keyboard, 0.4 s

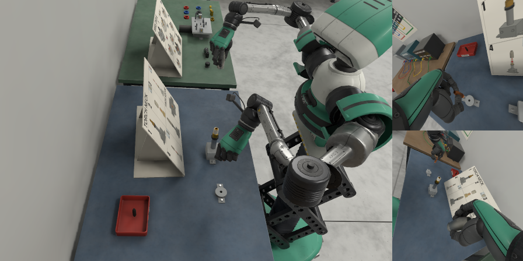R 165 709 1161, -1 100 -1, -56 -1 -83, 21, tips 15 28 124, 24 64 125, 6 64 125, -10 43 56, -22 42 51. L 168 815 719, -1 100 1, 71 0 71, 1, tips 17 -35 106, 19 -56 108, 7 -45 63, -10 -43 56, -22 -42 51. Base. Camera 973, 6 69 72, 100 -8 0

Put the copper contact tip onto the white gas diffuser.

R> x15 L> a9 r45 w74 q21 x1
